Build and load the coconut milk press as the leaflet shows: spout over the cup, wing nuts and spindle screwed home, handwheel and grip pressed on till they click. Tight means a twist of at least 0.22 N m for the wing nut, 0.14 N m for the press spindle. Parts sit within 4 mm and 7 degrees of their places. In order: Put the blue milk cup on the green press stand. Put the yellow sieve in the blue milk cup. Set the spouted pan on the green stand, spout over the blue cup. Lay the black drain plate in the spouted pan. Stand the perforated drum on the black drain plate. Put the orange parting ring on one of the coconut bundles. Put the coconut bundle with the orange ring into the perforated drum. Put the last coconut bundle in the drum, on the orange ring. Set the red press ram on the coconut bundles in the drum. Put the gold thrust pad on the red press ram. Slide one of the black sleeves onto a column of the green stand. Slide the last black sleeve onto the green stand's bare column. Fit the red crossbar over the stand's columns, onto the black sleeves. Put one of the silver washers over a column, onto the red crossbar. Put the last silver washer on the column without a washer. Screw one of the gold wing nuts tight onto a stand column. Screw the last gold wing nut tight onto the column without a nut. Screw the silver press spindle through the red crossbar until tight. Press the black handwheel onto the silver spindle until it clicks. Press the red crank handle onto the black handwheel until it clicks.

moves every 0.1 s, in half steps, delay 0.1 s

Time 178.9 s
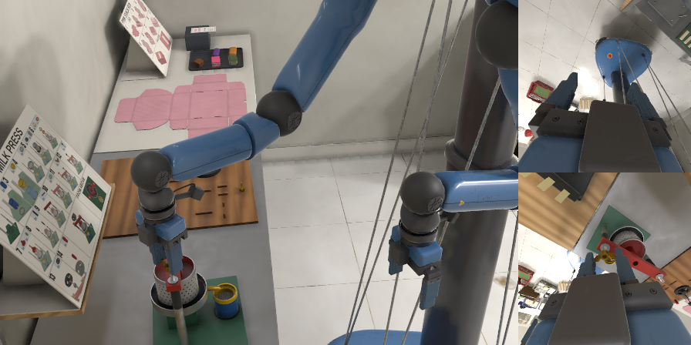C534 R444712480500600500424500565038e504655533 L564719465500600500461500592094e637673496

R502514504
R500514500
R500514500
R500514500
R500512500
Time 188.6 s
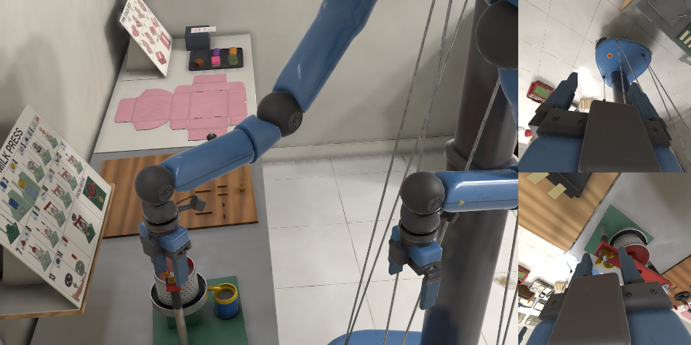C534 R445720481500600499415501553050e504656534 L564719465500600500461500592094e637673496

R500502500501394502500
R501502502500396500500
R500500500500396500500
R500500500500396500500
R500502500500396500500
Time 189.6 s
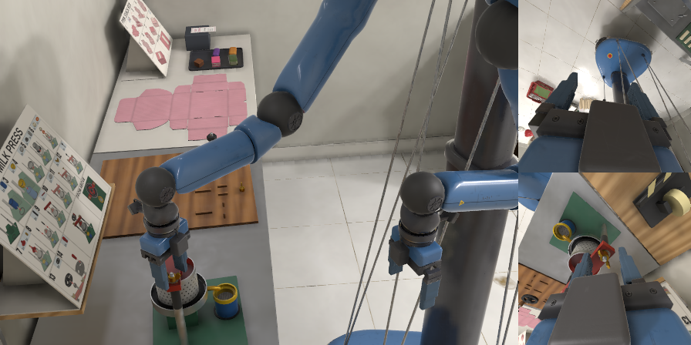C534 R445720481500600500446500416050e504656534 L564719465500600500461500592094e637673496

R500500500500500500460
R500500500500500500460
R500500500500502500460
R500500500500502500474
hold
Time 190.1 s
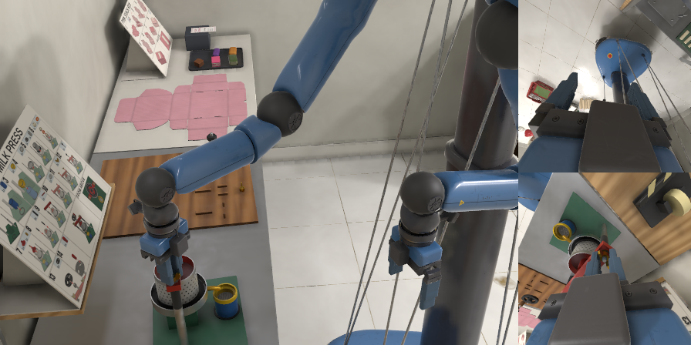C534 R445721481500600500446500416015e504655534 L564719465500600500461500592094e637673496

R500498500
hold
R500498500500506500500
R500498500500542500500
R500498500500582500500
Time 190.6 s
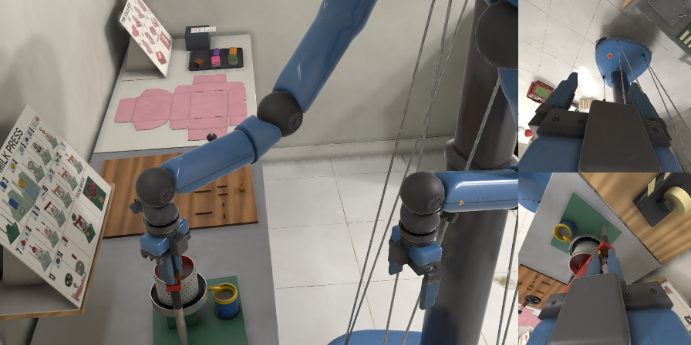C534 R445721481500600500441500419014e504656534 L564719465500600500461500592094e637673496

R500498500500598500500
R500498500500600500500
R499498498500602500500
R499498498500602500500
R499498498498602501500
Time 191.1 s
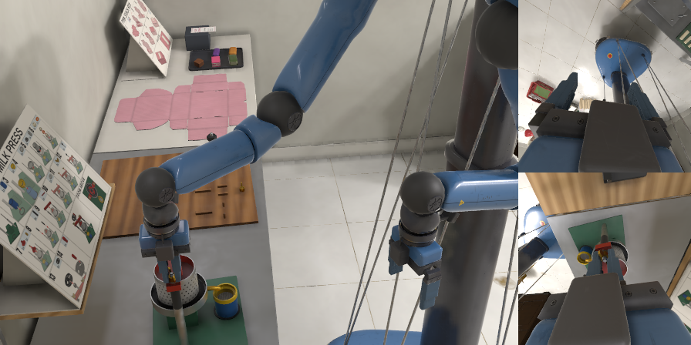C534 R445721481500600500400500499014e504655534 L564719465500600500461500592094e637673496

R499498498500602500500
R500498500500602500500
R499498498500602500500
R499498498501602502500
R499498498501602502500
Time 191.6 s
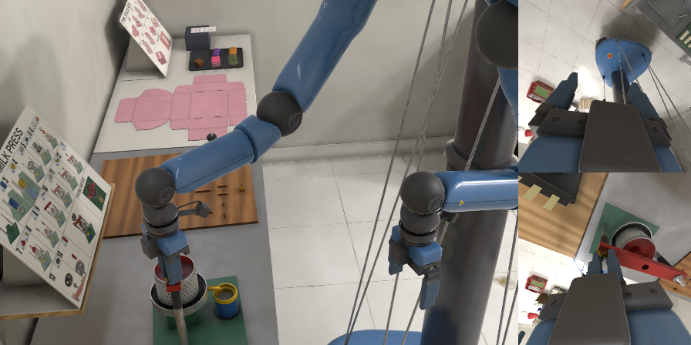C534 R445721481501600500443500582014e504655534 L564719465500600500461500592094e637673496

R498498501500602500500
R498498501500602500500
R498498501501602502500
R499498498501602502500
R498498501501602502500
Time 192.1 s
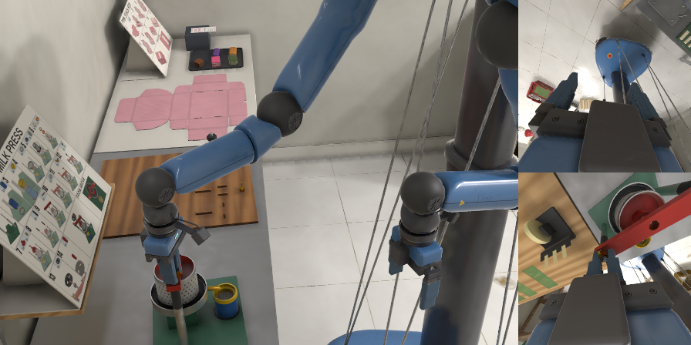C534 R445721481500600500535500594014e504655534 L564719465500600500461500592094e637673496

R498498501501602502500
R498498501501602502500
R498498501500598500500
R498498501500584500500
R500498500500566500500
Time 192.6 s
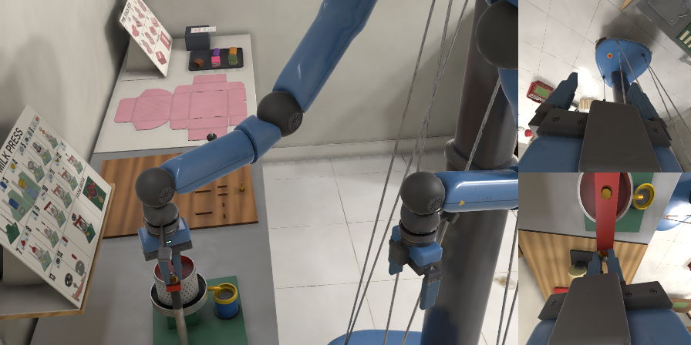C534 R445721481500600500596500528014e504656534 L564719465500600500461500592094e637673496

R500498500501546502500
R500498500500532500500
R500498500500518500500
hold
hold
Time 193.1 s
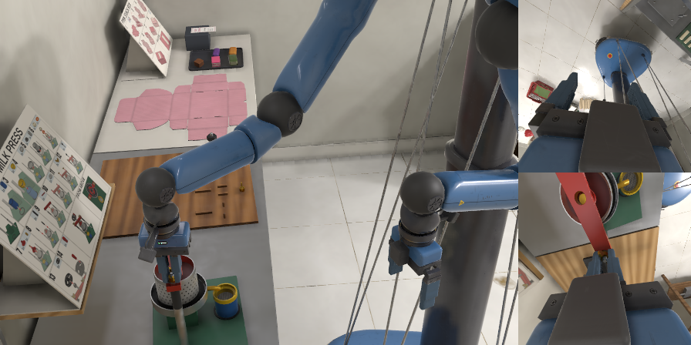C534 R445721481500600500600500498014e504656534 L564719465500600500461500592094e637673496

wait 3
R500496500
hold
hold
R500496500500524500500
R500496500500542500500
R500496500500532500500
hold
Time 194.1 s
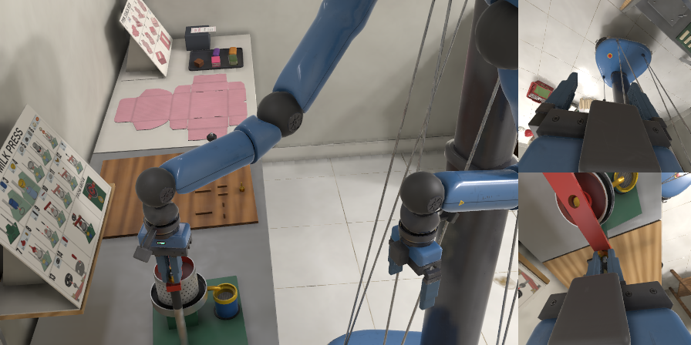C534 R445721481500600500599500483014e504656534 L564719465500600500461500592094e637673496

hold
R500496500500506500514
hold
hold
hold
hold
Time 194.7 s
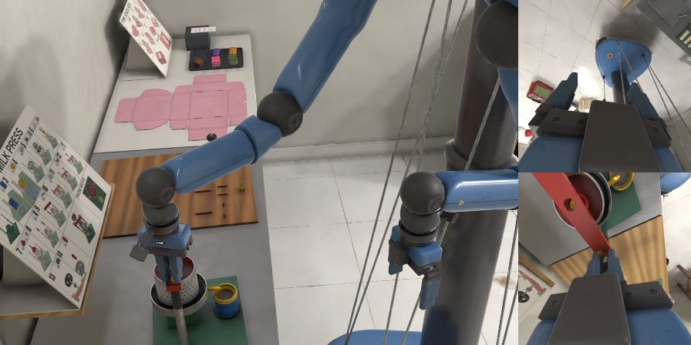C534 R444720481500600500598500478022e504656534 L564719465500600500461500592094e637673496

hold
R500498500
R501484502
R501464508500496500500
R504446531500484500500
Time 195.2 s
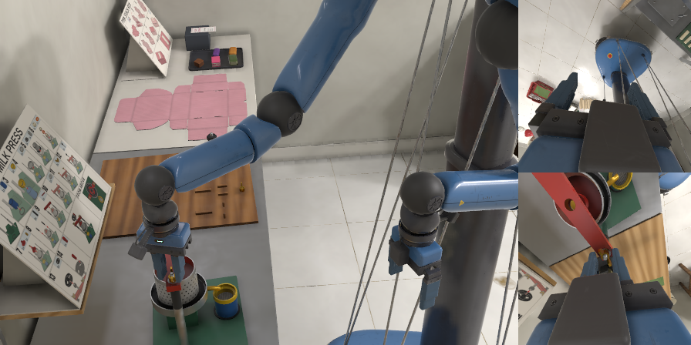C534 R444719481500600500597500477028e504656534 L564719465500600500461500592094e637673496

R507438553500470500500
R515452574502464499500
R518472588502462499504
R522498590502462499500
R524516592502462499509
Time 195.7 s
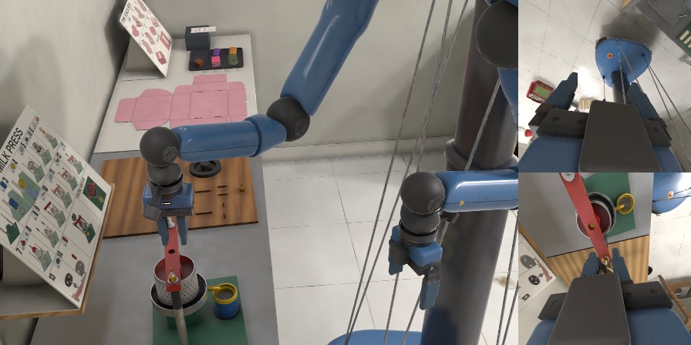C534 R447706496499600500600501503028e509665544 L564719465500600500461500592094e637673496

R526530589501462497500
R527536586499462498505
R528540584500462500500
R527544582502462499504
R527546582502462499500
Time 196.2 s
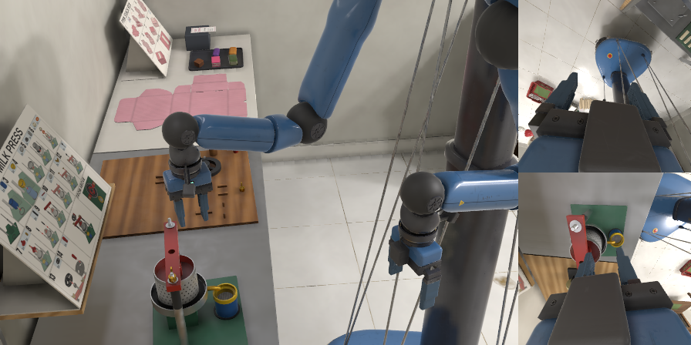C534 R454714520500600499592500538042e521676559 L564719465500600500461500592094e637673496

R529546581500462500503
R528546579500464500500
R528544579503464501500
R528544579503462501500
R528544579500462500500
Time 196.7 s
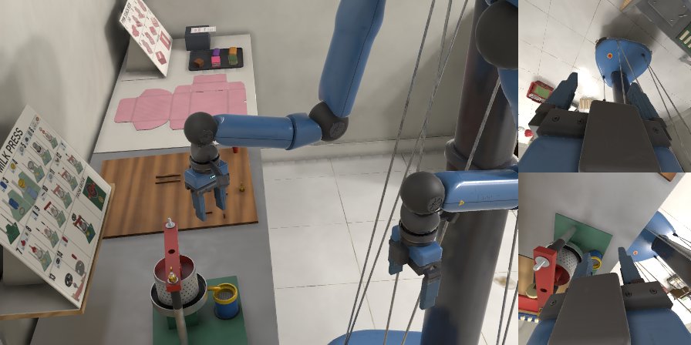C534 R462726542500600500573500568049e535682571 L564719465500600500461500592094e637673496

R529544581500462500500
R529542581502462499500
R530540583502464499500
R530538583500464500500
R530538583501462502500
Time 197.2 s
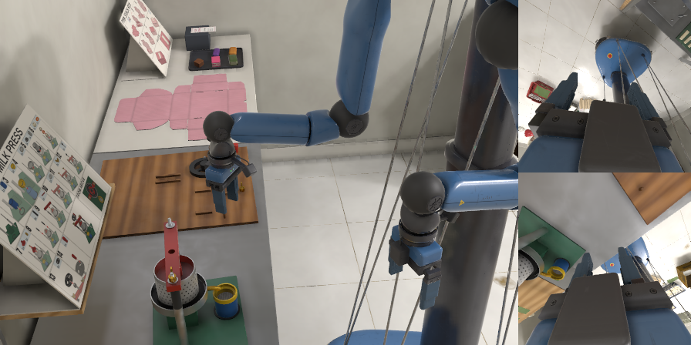C534 R469738565500600500545500589049e548684577 L564719465500600500461500592094e637673496

R530538583503462501500
R530538583502462499500
R529542581502462499500
R525546572501464502500
R522548560500468500500
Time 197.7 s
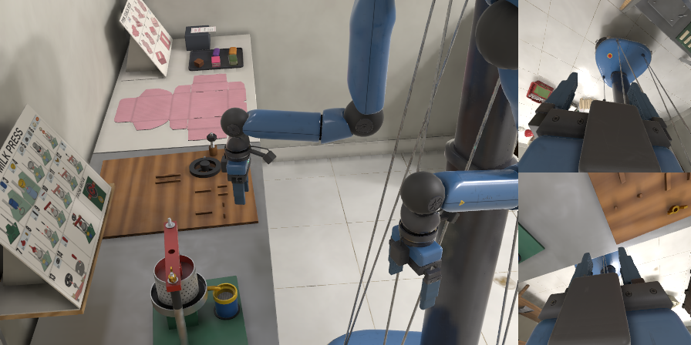C534 R477749588500600499510500599049e556685578 L564719465500600500461500592094e637673496

R515544541502476499500
R506534521503482501500
R503520507
R501506502
hold
